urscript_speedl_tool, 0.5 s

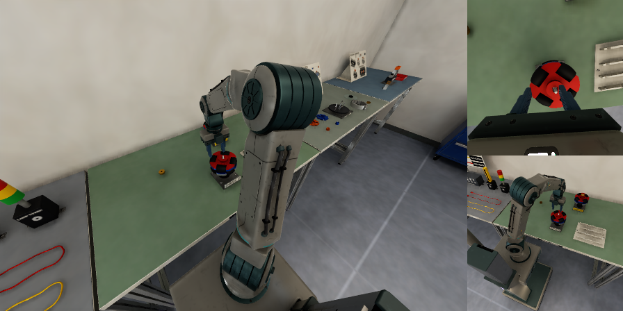R -77 469 525, 0 100 1, 85 0 53, 55. Base. Camera 634, 0 68 73, 100 0 0

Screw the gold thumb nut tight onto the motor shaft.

speedl(in_tool([0.092, -0.131, 0.042, 0.01, 0.00, -0.69]), a=5)
rq_move(144)
set_base([0.000, 0.000, 0.000])
